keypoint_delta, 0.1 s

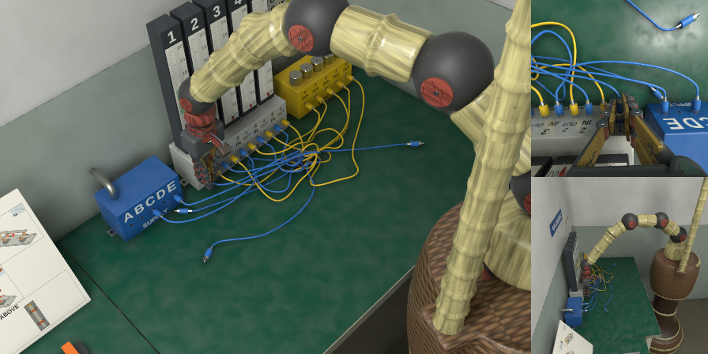R -214 1128 1034, -5 100 5, -72 0 -69, 12. Base. Camera 1186, -5 74 67, 100 6 0

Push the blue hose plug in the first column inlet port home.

R501500499512501511490501491 B500500500
